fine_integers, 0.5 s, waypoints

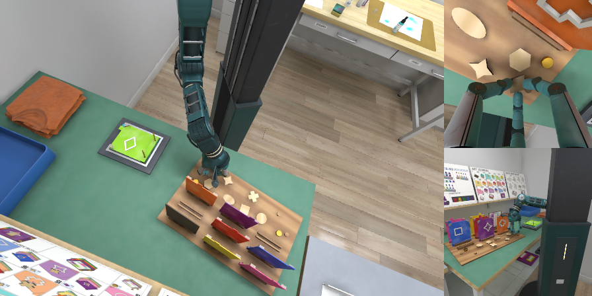R 54 287 47, 1 0 -100, 70 -72 1, 20, tips 0 -20 152, 16 9 151, -14 8 150. Base. Camera 215 558 863, -25 -39 -89, -95 26 15
5392,28701,4680,29047,11836,191,1989,0,-1984,15168,1605,926,15061,-1418,819,15050,0,0,0

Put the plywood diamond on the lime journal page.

8678,26480,7098,24197,18182,3639,497,0,-1378,14920,908,544,14723,-798,423,14728,26,0,1
